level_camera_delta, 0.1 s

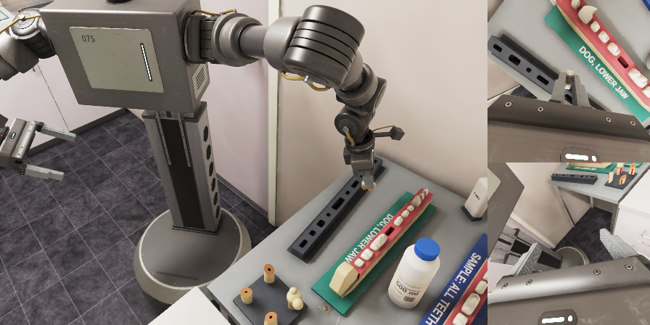R -451 512 624, 84 52 15, 8 15 -99, 110. L 299 660 649, 32 95 -6, -27 3 -96, 13. Base. Camera 764, -3 66 75, 100 5 0

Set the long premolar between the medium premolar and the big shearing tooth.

R500500500 L504500476505547498487 B500500500
